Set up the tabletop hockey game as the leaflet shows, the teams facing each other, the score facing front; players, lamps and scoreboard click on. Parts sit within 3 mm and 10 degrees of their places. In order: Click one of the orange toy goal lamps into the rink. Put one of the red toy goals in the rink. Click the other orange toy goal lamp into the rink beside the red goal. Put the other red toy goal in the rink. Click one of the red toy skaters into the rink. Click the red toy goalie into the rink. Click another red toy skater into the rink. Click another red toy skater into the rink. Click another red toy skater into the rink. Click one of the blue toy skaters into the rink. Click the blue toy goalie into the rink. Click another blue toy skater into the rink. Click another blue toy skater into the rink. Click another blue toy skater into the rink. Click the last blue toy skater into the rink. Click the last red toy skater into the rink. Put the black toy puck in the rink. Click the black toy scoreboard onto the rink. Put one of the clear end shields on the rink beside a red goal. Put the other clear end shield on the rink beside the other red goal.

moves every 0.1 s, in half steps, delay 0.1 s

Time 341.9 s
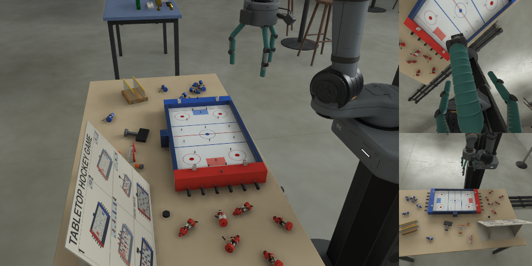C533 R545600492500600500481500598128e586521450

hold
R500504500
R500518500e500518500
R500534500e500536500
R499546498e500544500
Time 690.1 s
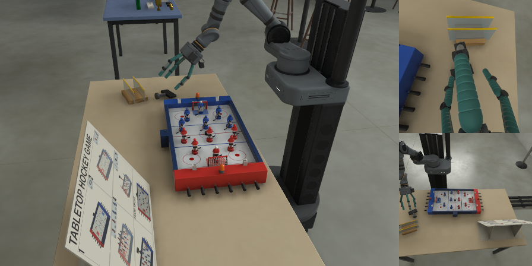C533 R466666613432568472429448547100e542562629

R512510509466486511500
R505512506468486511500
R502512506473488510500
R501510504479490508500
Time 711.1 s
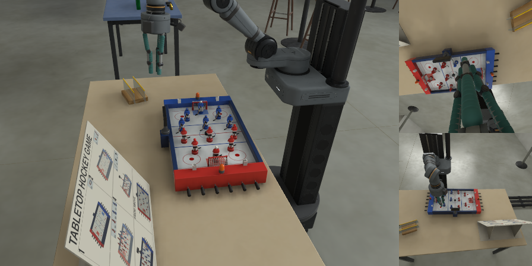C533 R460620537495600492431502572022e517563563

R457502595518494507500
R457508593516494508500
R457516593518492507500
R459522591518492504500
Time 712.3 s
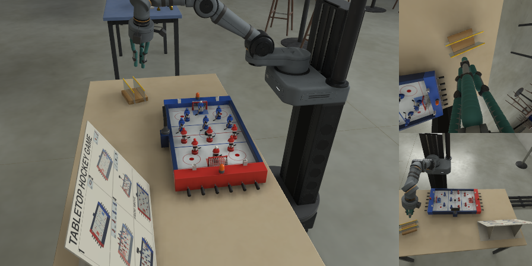C533 R437640595485595528421471555022e506572581

R481580537512494503500
R485572524507496502500
R491552514504498502500
R496530505
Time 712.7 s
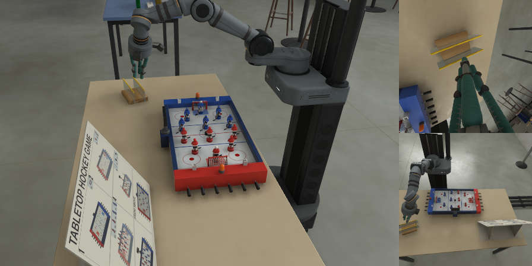C533 R433657604483592536420466549022e503577583

hold
hold
hold
R500500500
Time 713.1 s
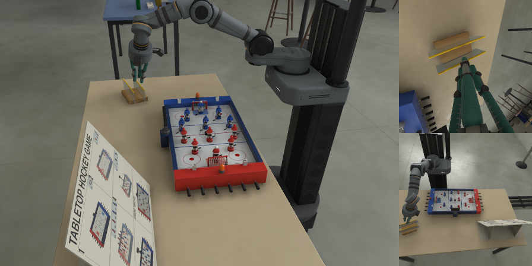C533 R432661605482591537420465548022e503578583

R501506502
R501518504498498501500
R500528507
R500534507
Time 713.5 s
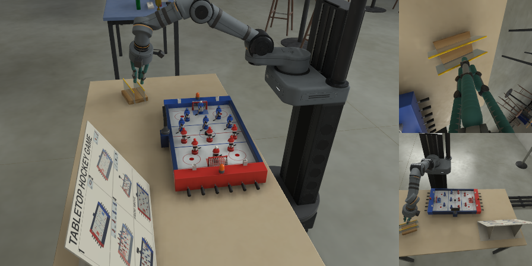C533 R433663605481591536419465547022e503578583

R499532506
R498528504
R496520505
R498512504
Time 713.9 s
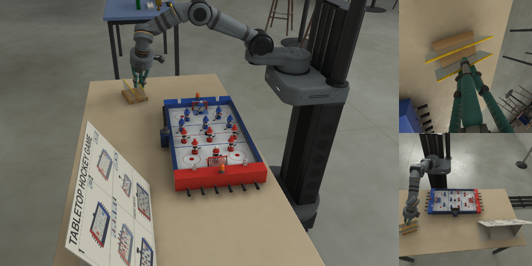C533 R432670606481591536419465547022e501580584

R500506503500500500478
R498504501
hold
R500502500
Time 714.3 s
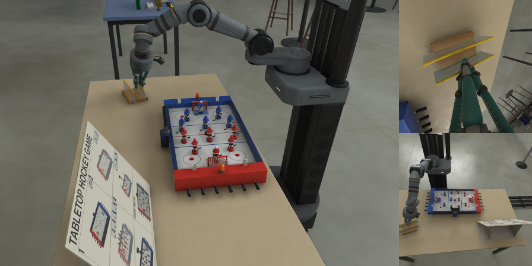C533 R432671607481591536419465548011e501582585

hold
hold
hold
hold
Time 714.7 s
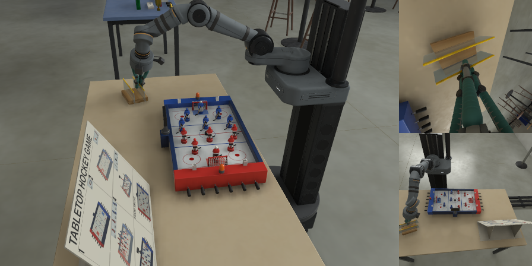C533 R432671607481591536419465547008e501582585

R500492500
R500476500
R500466500
R502468499
R500478500
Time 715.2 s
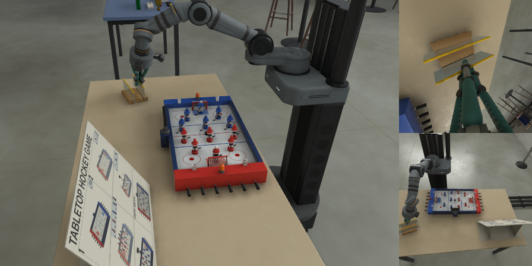C533 R432667607481591536419465547008e501580585

hold
hold
hold
R512486493500514500500
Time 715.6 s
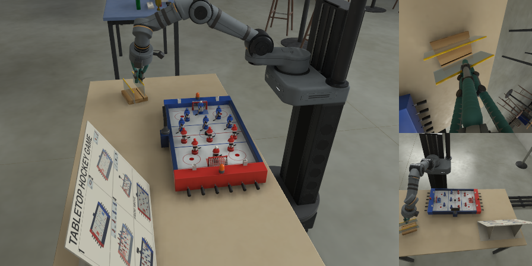C533 R432664607481591536419465548008e502579585

R528474487500528500500
R538470481500534500500
R542474479500536500500
R546478478502538499500
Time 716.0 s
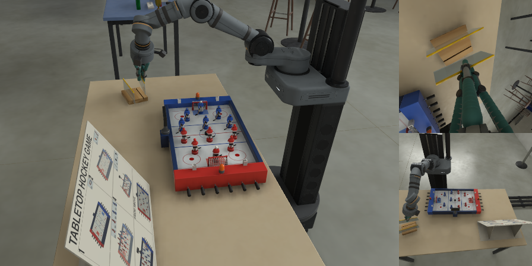C533 R437660604487591538429465560008e503577582

R549482478502538499500
R552486476500538497500
R552486476500538497500
R551486474500538500500
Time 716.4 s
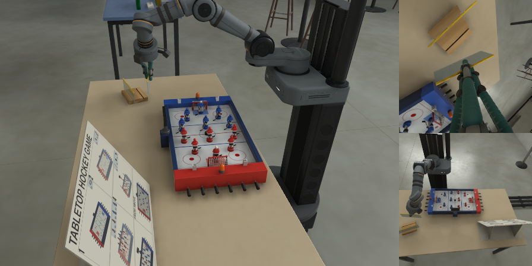C533 R447656599498591541448465578008e505574577

R551488474500538500500
R551490474500538497500
R551490474500538497500
R551492474499538498500
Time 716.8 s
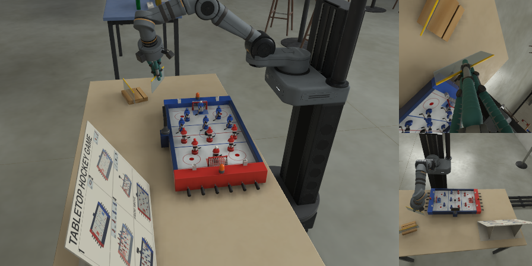C533 R458653593510591539473465589008e507572574

R552492476500538500500
R552492476500536500500
R551492474499536498500
R550492473499538498500e508488504
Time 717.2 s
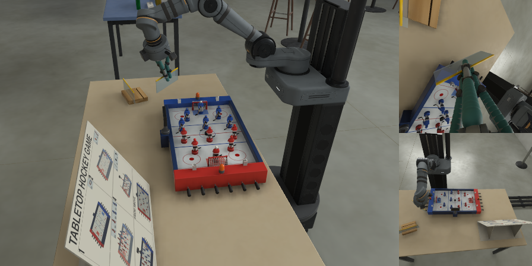C533 R469651587520592535499465594008e510569572

R550494473500538497500
R551496474499538498500
R552496473499538498500
R552494473500536500500
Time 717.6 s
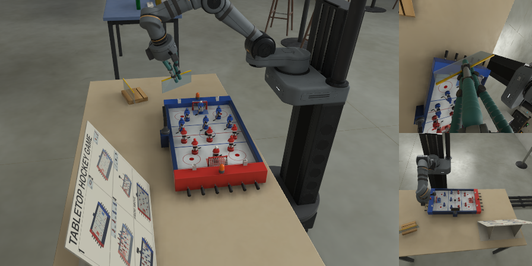C533 R479650581530592527526465590008e513565572

R550496473500536500500
R550498473499538498500
R550502473499538498500
R546506475499536498500
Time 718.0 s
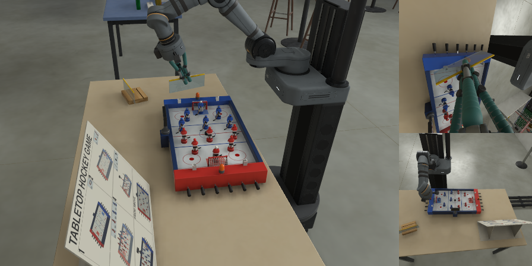C533 R490649574536592518550465579008e518560573

R542508476500534497500
R533514480500526500500
R523518488500518500500
R512516493500510500500
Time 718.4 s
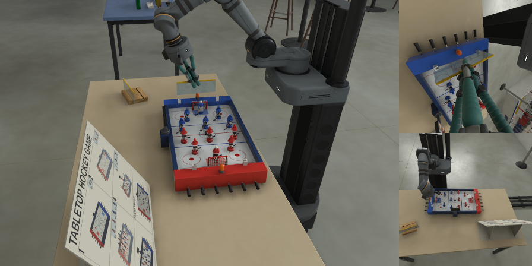C533 R499651569539591508568465565008e522557573

R503512498500504500500
hold
hold
hold
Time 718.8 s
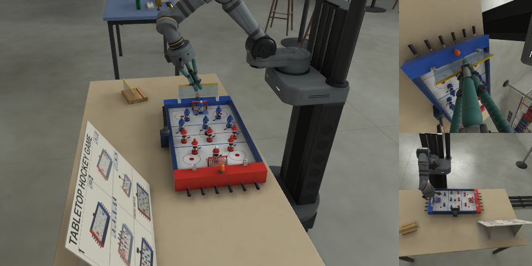C533 R501654568540591507571465561008e522557573

R500502500
R502506499
R502508499
R500510500
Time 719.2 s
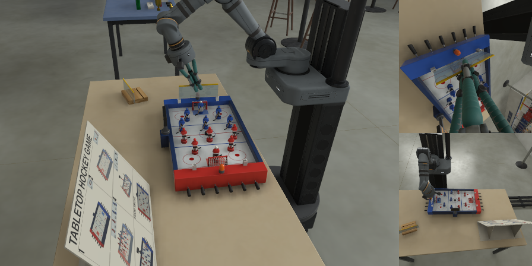C533 R501654568540591507571465561008e522557573

R500512500
R500512500
R500510500
R500510500
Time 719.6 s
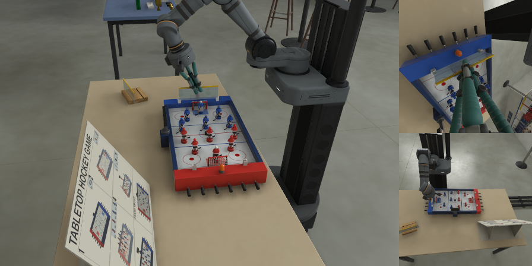C533 R501657568540591507570465561008e521558572

R500510500
R500510500
R500508500
hold
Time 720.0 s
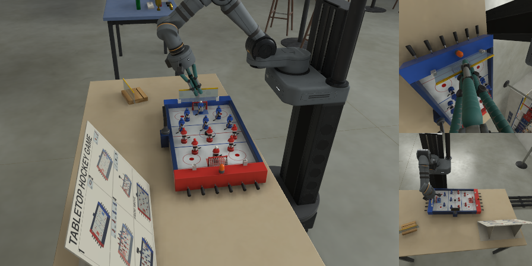C533 R501659568540591507571465561008e520559572

R500504500
R500504500
R500500500
hold
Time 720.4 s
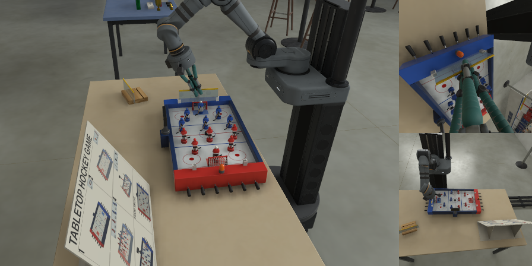C533 R501660568540591507571465561008e519559572

hold
hold
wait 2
R500500500500500500511
hold
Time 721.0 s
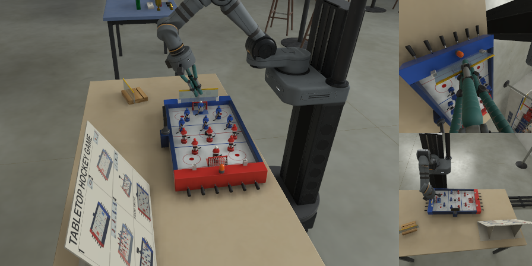C533 R501660568540591507570465561008e519559572

hold
hold
hold
R494488499
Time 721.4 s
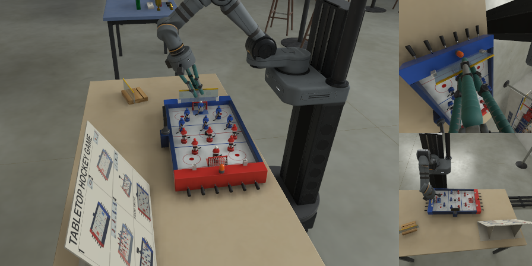C533 R501660568540591507570465561019e519559572

R485468496
R475452496501500502500
R467444500502500503503
R452446506507502510500
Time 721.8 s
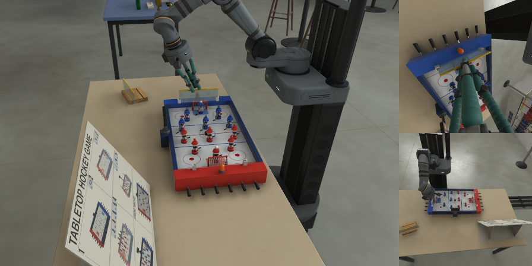C533 R497652568539592507571465561019e520558572

R434454515510502517500
R417466523514502522500
R404480530516502525500
R397492533518504527500
